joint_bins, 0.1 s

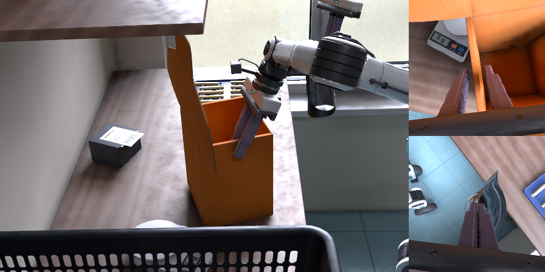R joints 78 85 -64 117 -76 85 -27, 400 -332 248, 17 29 -94, 87 -49 1, 2. L joints 125 34 -126 108 -92 72 102, 523 223 233, 35 23 -91, 55 -84 0, 30. Torso joints 399. Base. Camera 155 1378 1045, 31 -79 -54, -94 -33 -6

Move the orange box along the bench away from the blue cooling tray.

128 128 128 128 128 128 128 0 129 128 129 128 129 129 128 60 128 128 128 128
